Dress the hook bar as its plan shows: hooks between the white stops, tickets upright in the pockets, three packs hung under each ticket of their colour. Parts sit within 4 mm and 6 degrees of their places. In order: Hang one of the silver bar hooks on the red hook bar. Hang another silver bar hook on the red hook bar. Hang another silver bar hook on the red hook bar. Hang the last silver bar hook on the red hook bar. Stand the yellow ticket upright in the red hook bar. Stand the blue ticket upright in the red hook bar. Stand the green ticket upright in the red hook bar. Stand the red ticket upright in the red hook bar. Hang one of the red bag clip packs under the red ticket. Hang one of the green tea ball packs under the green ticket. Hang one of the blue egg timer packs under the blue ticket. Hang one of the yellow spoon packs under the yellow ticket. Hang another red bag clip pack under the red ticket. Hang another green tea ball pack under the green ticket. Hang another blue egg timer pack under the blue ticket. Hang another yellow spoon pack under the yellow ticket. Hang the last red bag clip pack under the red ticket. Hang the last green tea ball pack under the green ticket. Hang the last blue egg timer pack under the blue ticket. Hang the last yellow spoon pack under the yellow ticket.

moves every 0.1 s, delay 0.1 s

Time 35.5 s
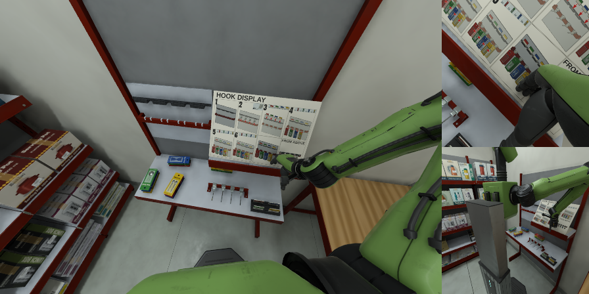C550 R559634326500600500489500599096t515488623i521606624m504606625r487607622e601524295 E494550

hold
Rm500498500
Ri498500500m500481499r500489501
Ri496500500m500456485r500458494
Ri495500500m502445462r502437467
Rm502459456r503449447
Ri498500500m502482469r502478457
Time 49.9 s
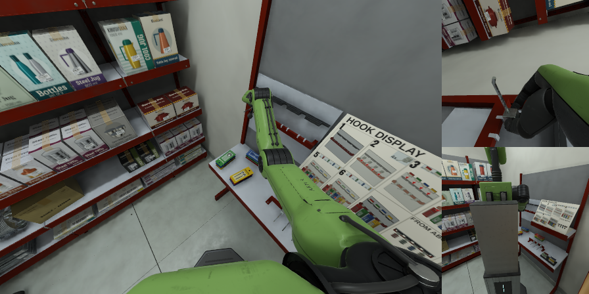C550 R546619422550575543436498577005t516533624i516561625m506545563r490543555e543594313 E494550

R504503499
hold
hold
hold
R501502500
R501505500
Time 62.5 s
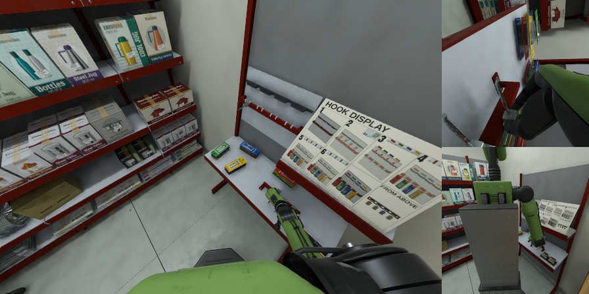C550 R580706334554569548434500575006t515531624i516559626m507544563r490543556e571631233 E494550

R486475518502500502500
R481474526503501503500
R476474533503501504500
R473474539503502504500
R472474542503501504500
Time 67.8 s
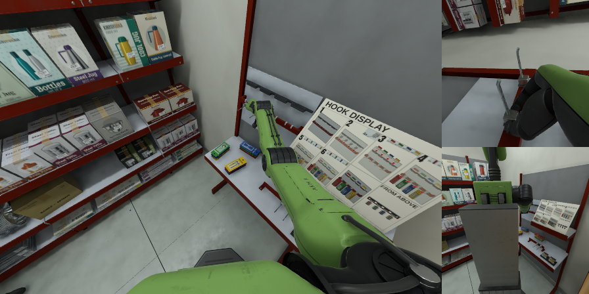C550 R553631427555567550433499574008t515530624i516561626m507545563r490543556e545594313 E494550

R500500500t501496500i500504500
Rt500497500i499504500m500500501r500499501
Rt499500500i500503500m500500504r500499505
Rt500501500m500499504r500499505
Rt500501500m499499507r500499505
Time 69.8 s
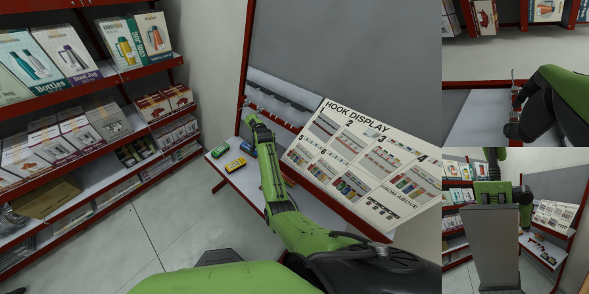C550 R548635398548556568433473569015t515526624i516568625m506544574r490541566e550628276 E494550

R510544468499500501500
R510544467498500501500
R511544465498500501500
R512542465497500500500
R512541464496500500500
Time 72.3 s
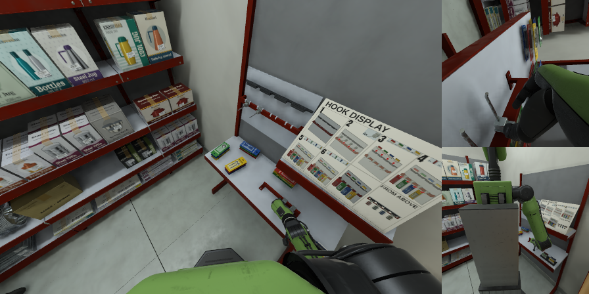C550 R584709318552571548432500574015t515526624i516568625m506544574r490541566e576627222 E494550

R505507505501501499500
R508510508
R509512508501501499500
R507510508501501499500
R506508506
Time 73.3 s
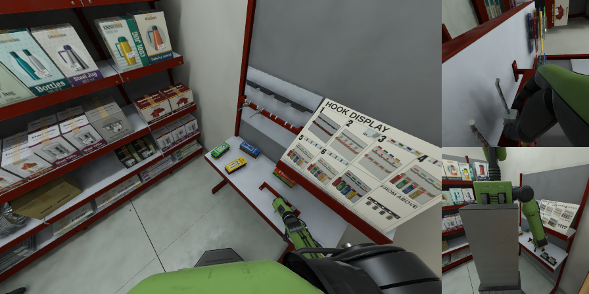C550 R590716323555569548434500575015t515526624i516568625m506544574r490541566e573630232 E494550

R500500500t500505500i499497500
hold
Ri500497500
Rt500504500i500496500
Rt500504500i500496500
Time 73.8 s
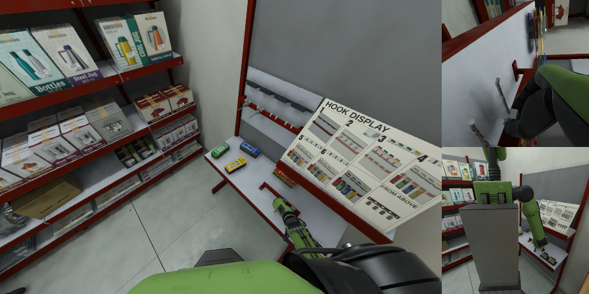C550 R590716323555569548434500575009t515531624i515565625m506544574r490541566e573630232 E494550

Rt500504500i500496500
Rt500499500i501496500
Rt500503499i500497499
Rt501508498i501494498m500500498r500500498
Rt501510497i501493498m500500497r500500497
Rm500500497
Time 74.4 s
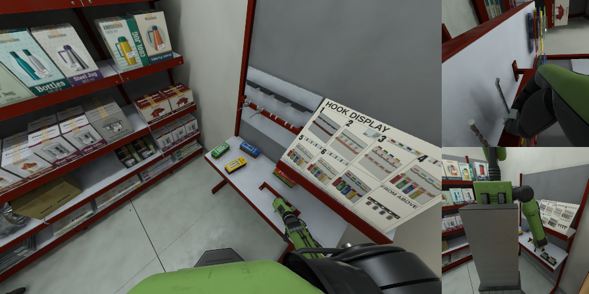C550 R590716323555569548434500575005t515533624i515562625m506544573r490541565e573630232 E494550

Ri501493498m500500497r500500497
Ri501492498m500500497r500500497
Rm500500497
Rm500500497r500501497
R500497500
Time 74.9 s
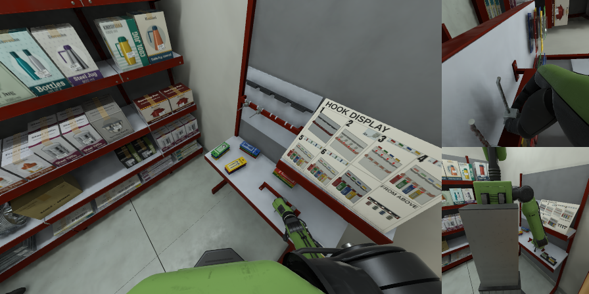C550 R590716323555569548434500575005t515533624i515562625m507544568r490541560e573630232 E494550

R500493500m500500497r500501497
R500487500
R500482500500499500500m500500497r500501498
R499480501
R498479502500500501500
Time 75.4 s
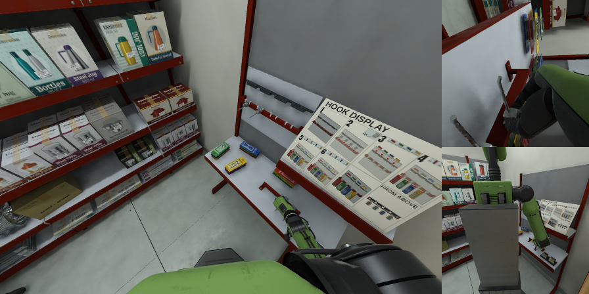C550 R589709323554569548433500575004t515534624i515562625m507544564r490543556e577628227 E494550

R494478506501500502500m500501499
R488478511502500503500
R481477519502501504500
R474475525503502505500
R470472531504502506500
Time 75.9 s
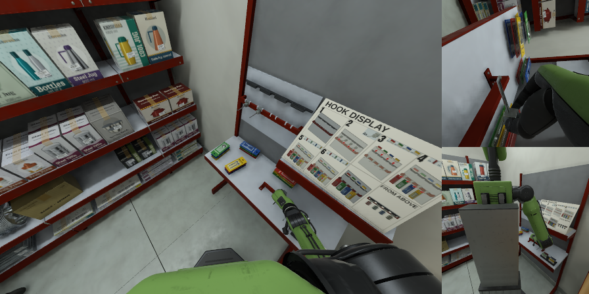C550 R581697331551571549435494576005t515534624i515562625m507545563r490543556e577628226 E494550

R468471533505503507500
R468470534504503508500
R468470534504503508500
R469469534504503508500
R471468532504503507500
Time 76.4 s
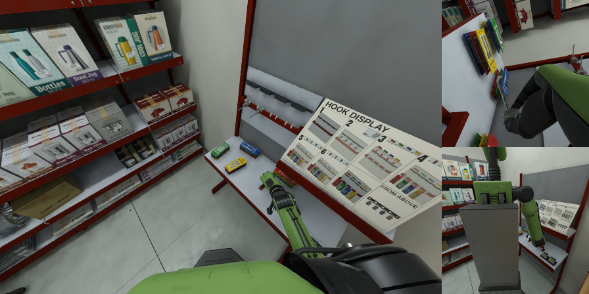C550 R565681349544573552441480578005t515534624i515562625m507545563r490543556e567632236 E494550

R472466532504502507500
R472464532504502507500
R473461531504502507500
R475459531505501507500
R476457530505501507500
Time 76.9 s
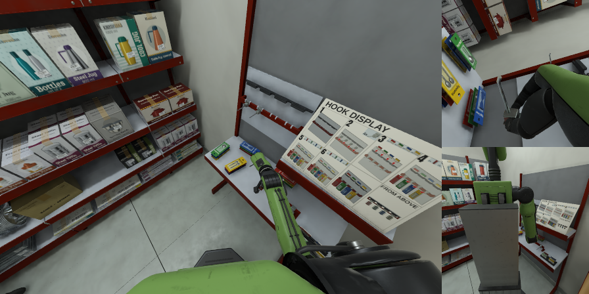C550 R550661366536574556448466578005t515534624i515562625m507545563r490543556e557635249 E494550

R477456528505501507500
R478454526505500506500
R479454524505500506500
R480452523505500506500
R480451521505500506500
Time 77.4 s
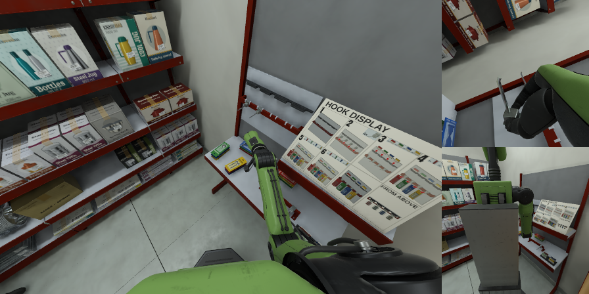C550 R538637380528573562453454575005t515534624i515562625m507545563r490543556e548633264 E494550

R481450519505499506500
R482448518505499505500
R482448516505499505500
R483447513506499505500
R483447511506499505500
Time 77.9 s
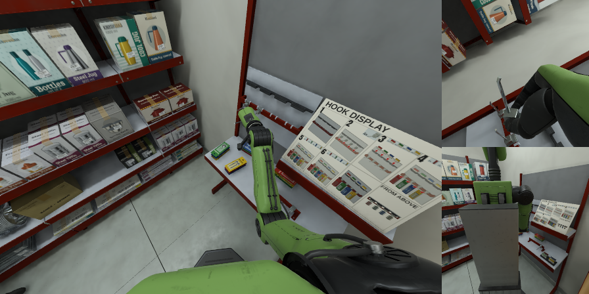C550 R529609390520569569457442570005t515534624i515562625m507545563r490543556e540627279 E494550

R484446509505498505500
R484446507505498505500
R484446505506498505500
R485446503506498505500
R486446500505498504500
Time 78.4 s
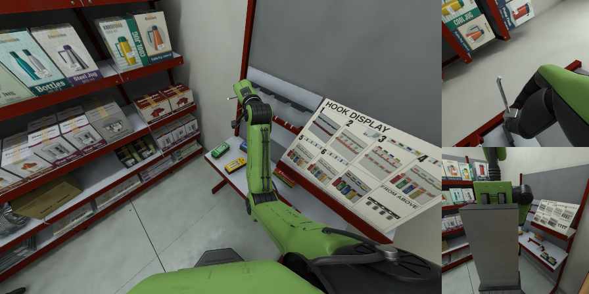C550 R520580394512563577461432562005t515534624i515562625m507545563r490543556e532618292 E494550

R487450498505498503500t500507498
R489457497505498503500
R492466497504498503500
R494475498
R496485498502499501500
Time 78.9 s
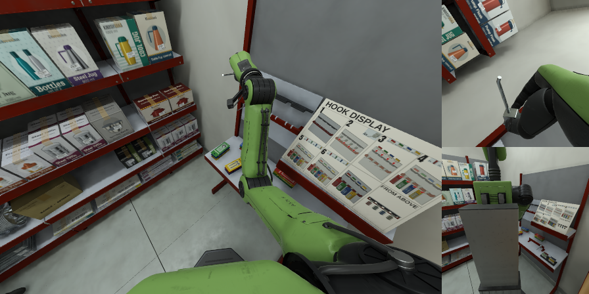C550 R515559393506558581463426556005t515533624i515562625m507545563r490543556e527609301 E494550

R498494499
hold
hold
hold
B500500496
B502500483
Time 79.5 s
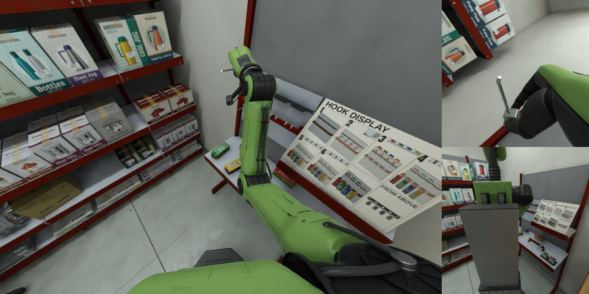C550 R514558393506557582463425555005t515533624i515562625m507545563r490543556e527608301 E494550

B504500465
R503500500 B505500450
B506500440
B507500435
R501499499500500500500 B507500436
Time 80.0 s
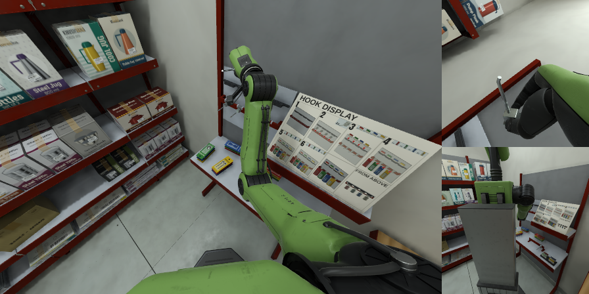C550 R515558392506557582463425555005t515533624i515562625m507545563r490543556e525608301 E494550

B506500443
R499499500 B505500456
B503500472
R498500500
R497500499
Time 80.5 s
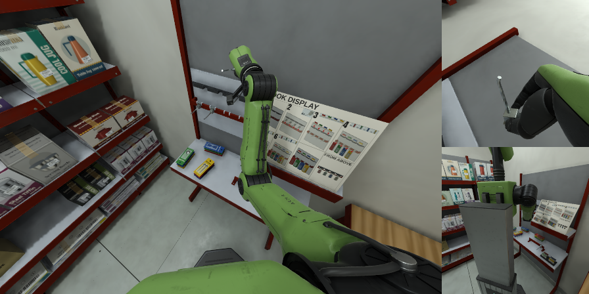C550 R515558393506557582463425555005t515533624i515562625m507545563r490543556e527608301 E494550

hold
hold
Rt501507498i501491497
hold
hold
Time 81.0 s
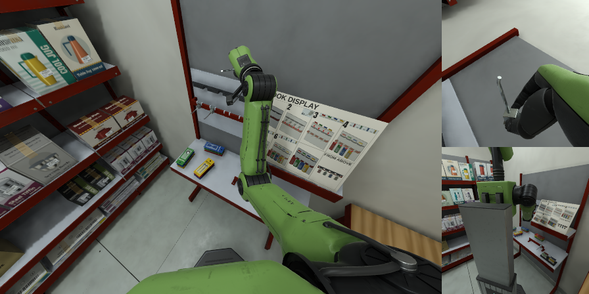C550 R514558392506557582463425555005t515533624i515561625m507545563r490543556e527608301 E494550

hold
hold
R500501500
R500506500e500506500
R500512500e500512500
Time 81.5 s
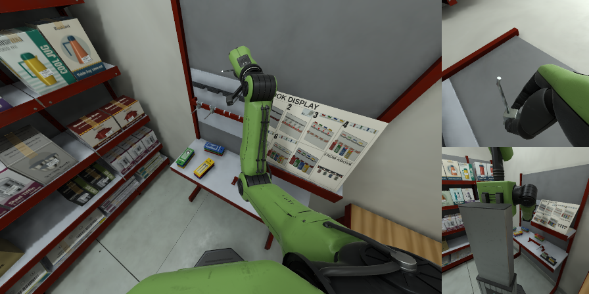C550 R515558393506557582463425555005t515533624i515561625m507545563r490543556e527608301 E494550

R500517500e500518500
R500521500e500521499
R500526500e500524497
R500524500e500523498
R500521499e500521500
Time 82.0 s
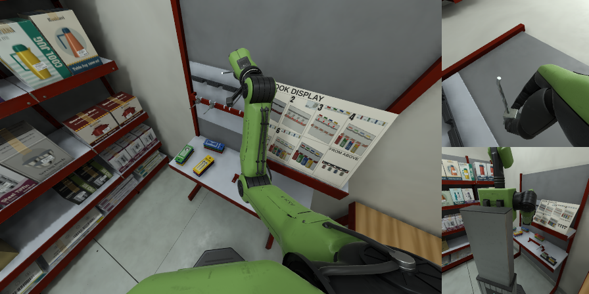C550 R515560393506557582463425555005t515533624i515561625m507545563r490543556e527609300 E494550

R499519499e500520501
R499520500e500521500
R500521500e500521500
R500522500e500521500
R500520500e500521500
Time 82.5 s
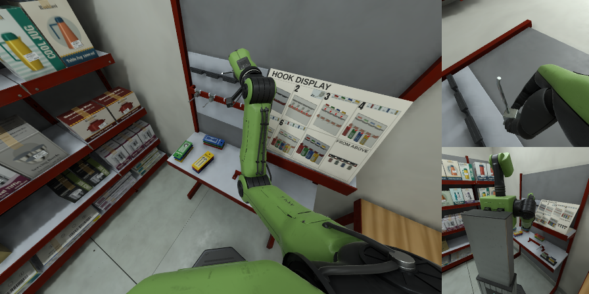C550 R515559392506557582463425555005t515533624i515561625m507545563r490543556e527609300 E494550

R500520500e500520500
R500519500e500520500
R500520500e500520500
R500518500e500519501
R500519500e500520501
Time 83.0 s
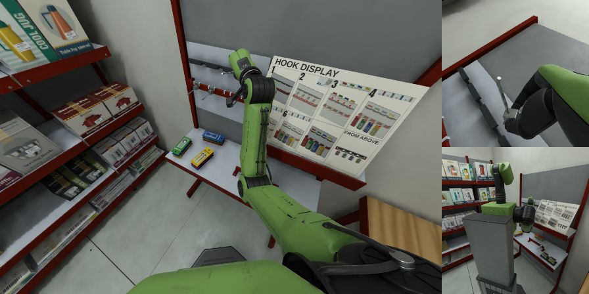C550 R515559393506557582463425555005t515533624i515561625m507545563r490543556e527608300 E494550

R500520500e500521501
R499522500e500522500
R499522499e500522499
R500521499e500521500
R500518500e500519502
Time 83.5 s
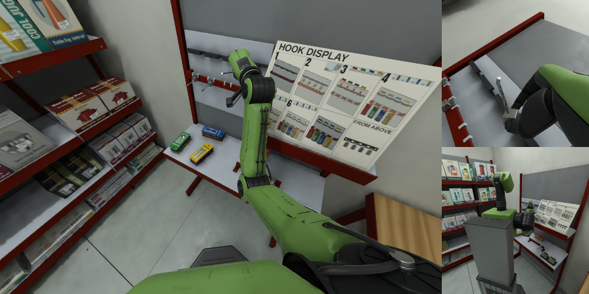C550 R514559392506557582463425555005t515533624i515561625m507545563r490543556e527609300 E494550

R500513500e500516504
R500508500e500510503
hold
hold
hold
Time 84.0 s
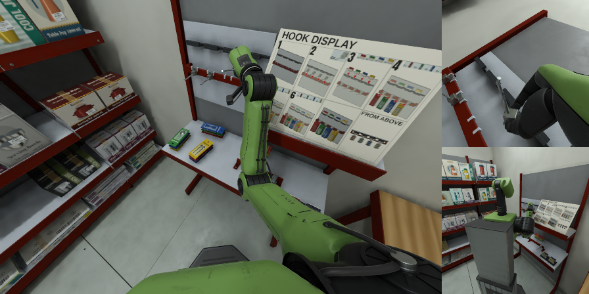C550 R515557393506557582463425555005t515533624i515561625m507545563r490543556e527608301 E494550

hold
hold
R498502502499500498500
R497503506498499496500
R494506512495498492500
R491509517493497489500
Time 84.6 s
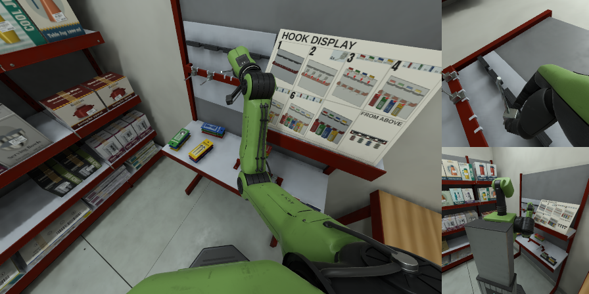C550 R513559395508560580458430557005t515533624i515561625m507545563r490543556e526606303 E494550

R488510520491496485500
R486510521490494483500
R483509520490493481500
R483508518491492481500
R484505516492491480500
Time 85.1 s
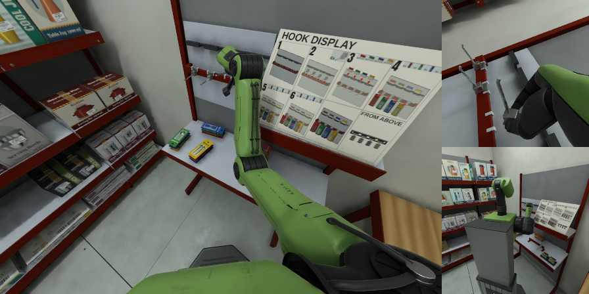C550 R506565405521568570433458561005t515533624i515561625m507545563r490543556e522594311 E494550

R486503515492490480500
R489501514493490480500
R494501513494491481500
R500505511494493484500
R505510508495495488500
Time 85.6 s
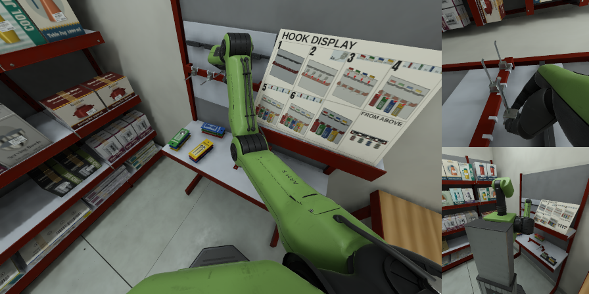C550 R504567413534567566414495551005t515533624i515561625m507545563r490543556e521580317 E494550

R506511505496497493500
R505510503497499496500
R503505501
hold
R500499499500500500500
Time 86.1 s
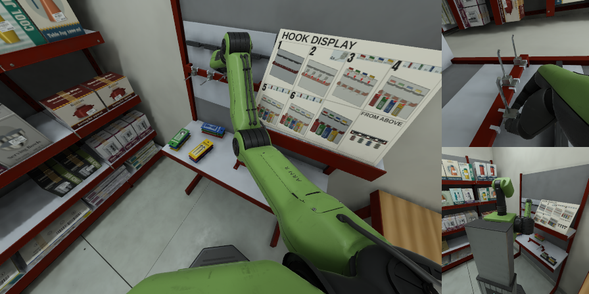C550 R505570414537567564413501549005t515533624i515561625m507545563r490543556e522579318 E494550

hold
R500500500
R500503501
R501506501501500500500
R502508501502500500500
R502508501
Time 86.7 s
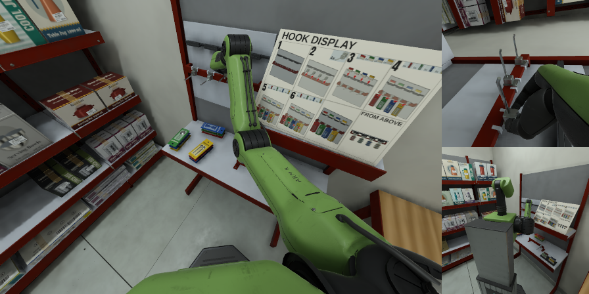C550 R506572415537567565413500549005t515533624i515561625m507545563r490543556e522581317 E494550

R501507502501500500500
R501506502
R501506501
R500507500
R500509500
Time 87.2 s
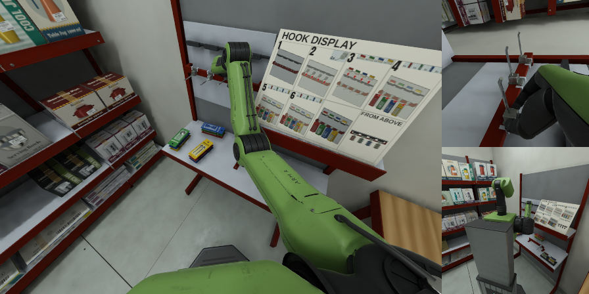C550 R506576415537566565413500549005t515533624i515561625m507545563r490543556e522583316 E494550

R500510500
R500510500
R500509500
R500507500
R500505500
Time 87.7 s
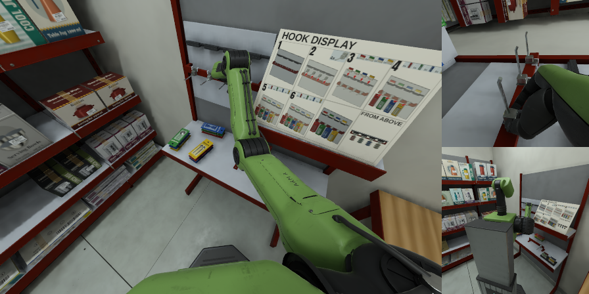C550 R506581415537566565413500549005t515533624i515561625m507545563r490543556e523586315 E494550

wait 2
R500501500t501506499i501494498
Rt500502500i500498500
Rt500499500i500501500
Rt500498500i500502500
Rt500497500i500503500
Rt500496500i500503500
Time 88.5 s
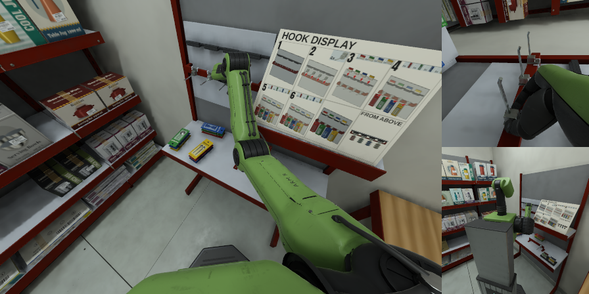C550 R506582415537566565413500549009t515530624i515564625m507545563r490543556e522587315 E494550

Rm500500502r500499502
Rt500497500i500502500m500498504r500499505
Ri500502500m500498507r500499505
Rm500500505r500499506
R500499500t500499500i500501500m500500503r500499505
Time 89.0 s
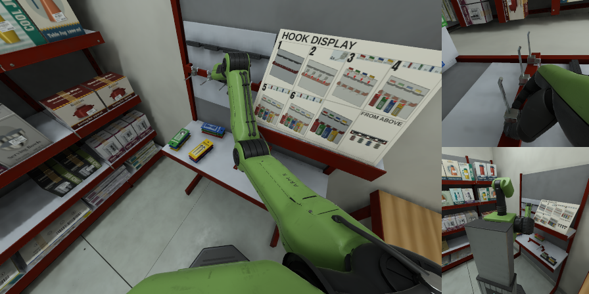C550 R506582415537566565413500549014t515526624i515567625m507543569r490541562e523587315 E494550

R498496497t500499500m500500502r500499504
R496492493500499500500m499500502
R493487487500498501500m499500502
R492483483500499502500m500500502
R495479483503501506500m500500502
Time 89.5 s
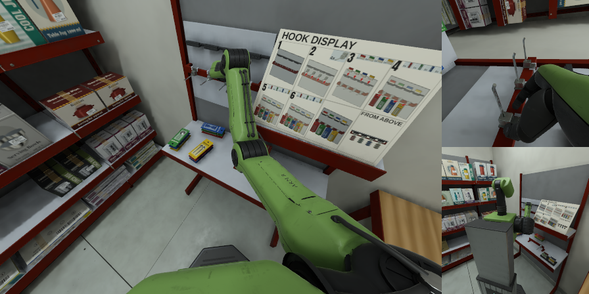C550 R504576410535566566412499548015t515526624i515568625m506543572r490540566e521587314 E494550

R499476485506504510500m500500502
R505476488508507514500
R510478490510509518500
R513482492512510520500m500501501
R515483492512510520500
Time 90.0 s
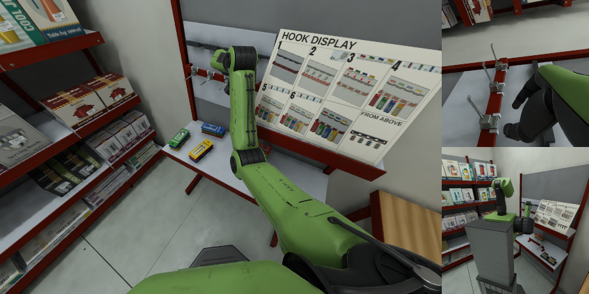C550 R506565404526563573424467556015t515526624i515568625m506543574r490540566e521594310 E494550

R516485490512509521500
R516486488513508521500
R517488487513507521500
R517489485513506521500
R517491482513504522500
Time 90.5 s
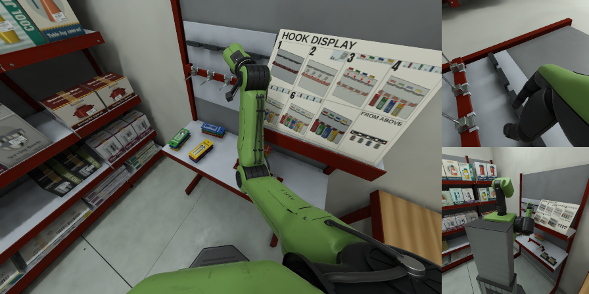C550 R514557398513553584452430553015t515526624i515568625m506544574r490540566e526606303 E494550

R516492479513503522500
R516493476512501522500
R515494474512500521500
R514497471512498521500
R513500469512496521500
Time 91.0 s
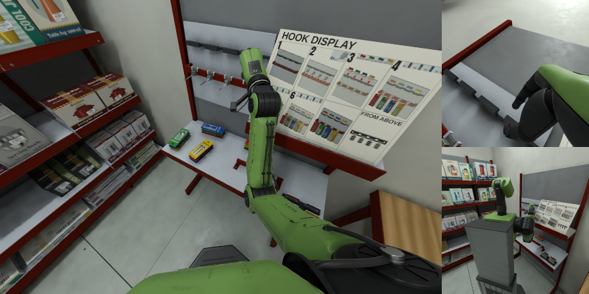C550 R521553385496535593487407535015t515526624i515568625m506544574r490540566e534618291 E494550

R512502466512495520500
R511505464511493519500
R508508463509491519500
R506511462507489518500
R503514462506488516500
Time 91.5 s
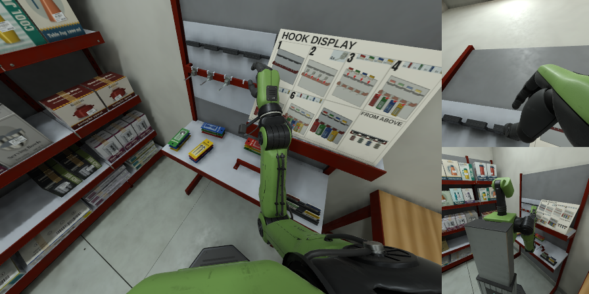C550 R526555366473513595518403518015t515526624i515568625m506544574r490540566e546630271 E494550

R501515463504487514500
R500514468502487512500
R499512473501489510500
R499510481500492507500
R499508488500494504500
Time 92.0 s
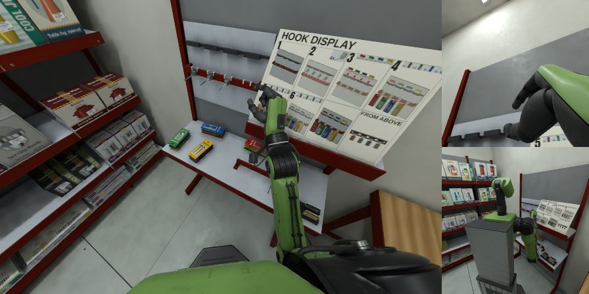C550 R525562349452501587534408520015t515526624i515568625m506544574r490540566e556634253 E494550

R499504494500497502500
hold
hold
hold
hold
B500500501
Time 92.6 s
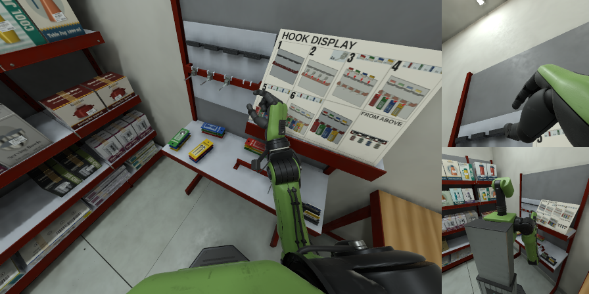C550 R525562348450501587535409521015t515526624i515568625m506544574r490540566e557634250 E494550

B502500506
B505500517
B509500531
B513500543
B516501553
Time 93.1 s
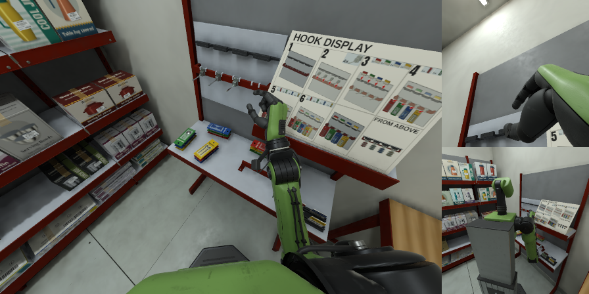C550 R525562348450501587535409521015t515526624i515568625m506544574r490540566e557634251 E494550

B518501562
B520501569
B522501574
B523502577
B523502578
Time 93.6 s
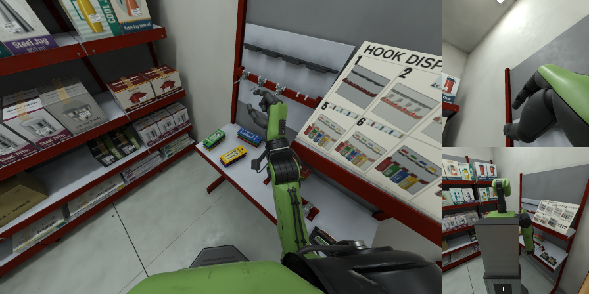C550 R525562348450501587535409521015t515526624i515568625m506544574r490540566e557634250 E494550

B523502577
B522502572
B521501568
B518501560
B515501552
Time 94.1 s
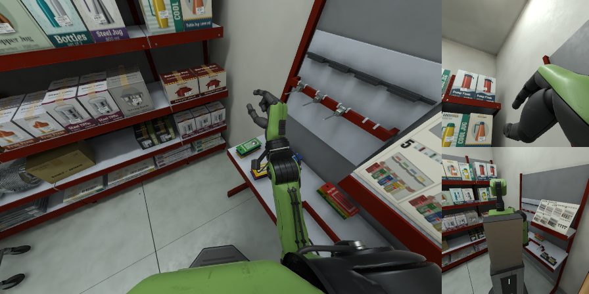C550 R525563348450501587535409521015t515526624i515568625m506544574r490540566e557634250 E494550

B512501542
B509501530
B505500518
B503500507
B506500504
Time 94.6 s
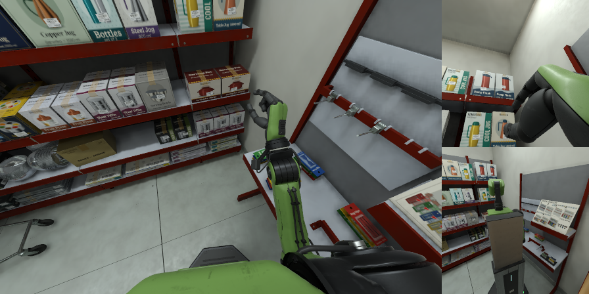C550 R525563348450501587535409521015t515526624i515568625m506544574r490540566e557634250 E494550

B514500506
B523501511
B532501515
B539501518
B546501521
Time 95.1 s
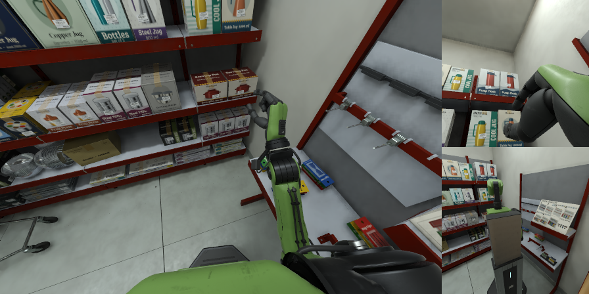C550 R525562348450501587535409521015t515526624i515568625m506544574r490540566e557634251 E494550

B553501525
B559502528
B563502532
B566502533
B569502534
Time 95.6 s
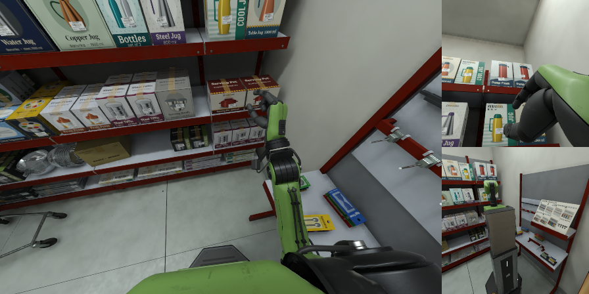C550 R525563348450501587535409521015t515526624i515568625m506544574r490540566e557634250 E494550

B572502535
B572503536
B572503536
B570502535
B568502532
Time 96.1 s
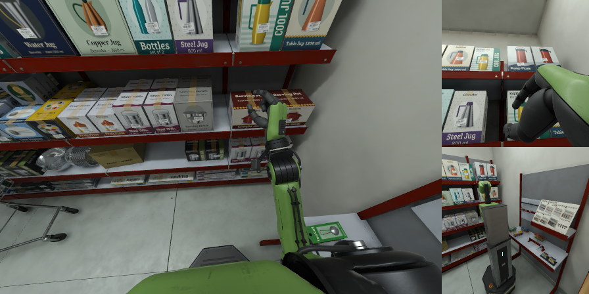C550 R525563348450501587535409521015t515526624i515568625m506544574r490540566e557634250 E494550

B564502532
B559502530
B554502527
B548501524
B541501519
